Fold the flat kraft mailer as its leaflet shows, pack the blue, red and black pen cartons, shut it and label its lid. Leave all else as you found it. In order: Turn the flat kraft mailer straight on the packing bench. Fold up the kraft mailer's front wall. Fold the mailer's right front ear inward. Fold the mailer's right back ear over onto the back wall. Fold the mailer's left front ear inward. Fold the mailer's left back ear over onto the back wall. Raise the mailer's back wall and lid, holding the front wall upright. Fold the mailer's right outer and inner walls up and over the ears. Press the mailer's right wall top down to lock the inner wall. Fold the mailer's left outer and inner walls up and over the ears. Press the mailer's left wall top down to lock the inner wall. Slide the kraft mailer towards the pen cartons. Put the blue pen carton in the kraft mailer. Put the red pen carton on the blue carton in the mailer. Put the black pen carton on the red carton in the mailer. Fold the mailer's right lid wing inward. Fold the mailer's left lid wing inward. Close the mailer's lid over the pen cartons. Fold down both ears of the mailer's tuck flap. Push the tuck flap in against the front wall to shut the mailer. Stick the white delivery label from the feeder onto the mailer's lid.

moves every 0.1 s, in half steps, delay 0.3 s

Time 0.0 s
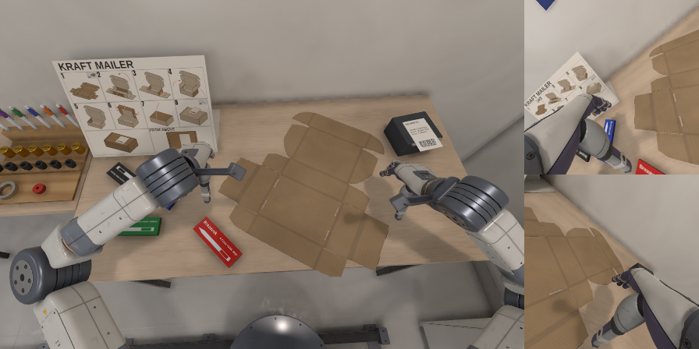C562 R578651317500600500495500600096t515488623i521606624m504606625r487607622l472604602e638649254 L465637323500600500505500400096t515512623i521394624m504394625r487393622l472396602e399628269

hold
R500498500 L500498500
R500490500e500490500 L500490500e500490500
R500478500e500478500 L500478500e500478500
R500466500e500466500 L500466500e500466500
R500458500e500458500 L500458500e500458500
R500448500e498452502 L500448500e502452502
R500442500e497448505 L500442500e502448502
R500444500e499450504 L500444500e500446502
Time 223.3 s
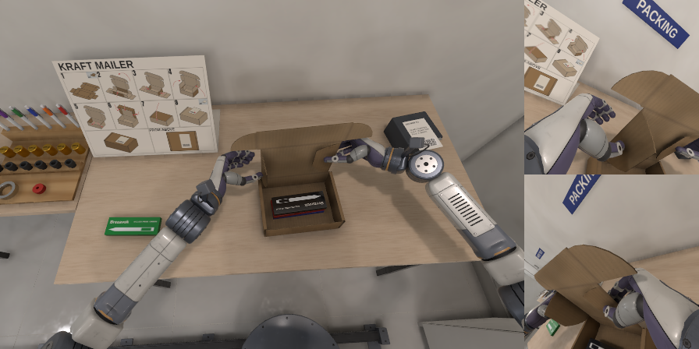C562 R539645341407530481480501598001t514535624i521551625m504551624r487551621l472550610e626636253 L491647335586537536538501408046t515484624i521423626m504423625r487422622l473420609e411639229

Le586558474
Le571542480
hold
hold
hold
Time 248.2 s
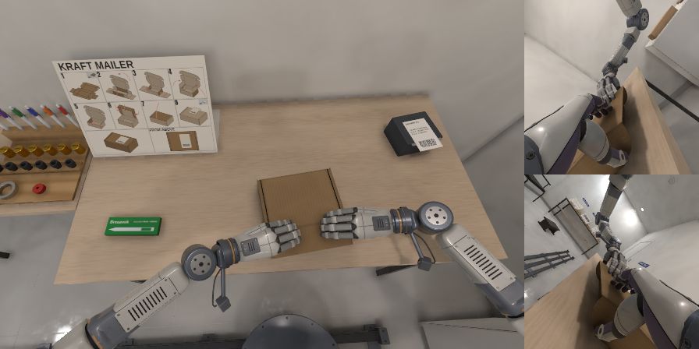C562 R547673299440578518420444477081t515499624i521595625m504595625r488595621l473593607e635641230 L509673292549578538417555493081t515501624i521404625m504405625r488405621l473406608e404634222

Li500501500
R502498500 Li500499500
Ri500499500
hold
Ri499500500
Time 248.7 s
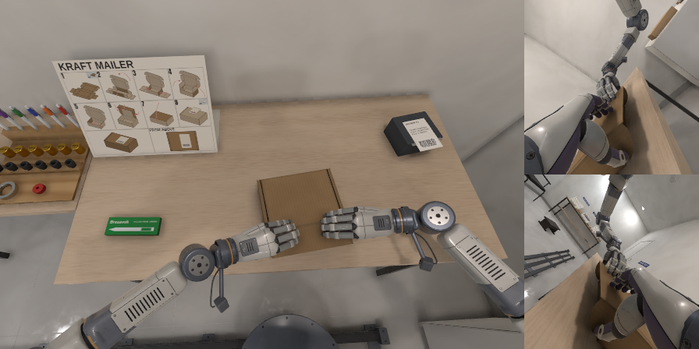C562 R547672298441578519420445478078t515499624i521591626m504594625r488595621l473593607e636640229 L508672292549579538417555493080t515501624i521407625m504405625r488405621l473406607e402633222

Ri499501500 Lt501499500
R500504500
R502508500i500502500 L500500502
R500508500498502500500t499500501 L504500502t500499501
Ri501501500 L510500503
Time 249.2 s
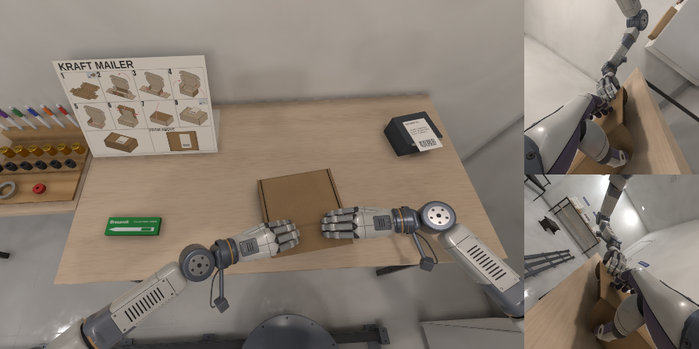C562 R547672298441578519420445478079t515499624i521591626m504594625r488595621l473593607e636640229 L508672291549579538417555493080t515501624i521406625m504405625r488405621l473406607e402633222

Rt500501500 L506500501
Rt501500500 L496500500
R496502500t501500499 L496500500
L504500500
L504500500
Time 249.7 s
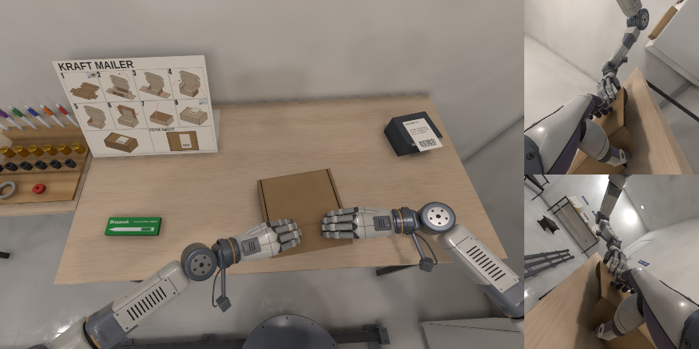C562 R547673298441579519420445479080t514499625i521594626m504594625r488595621l473593607e636641229 L509672292549579538417555493080t515501625i521406625m504405625r488405621l473406607e403633223

R498502502t500501500 L496500500t500500499
L496502500
R496502500i500499499 L504502500
L502500500
L496500500
